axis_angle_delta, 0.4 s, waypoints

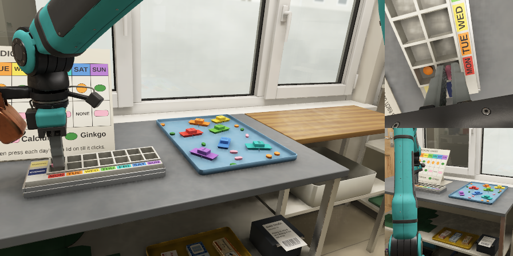R 702 301 56, 1 0 -100, -99 12 -1, 9. Camera 109 324 331, 81 -48 -34, -49 -87 5

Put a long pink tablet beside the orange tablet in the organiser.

position: 0.1 0.1 -0.4; rotation: 0.35 -0.02 -0.94 0.7; gripper: 0.8
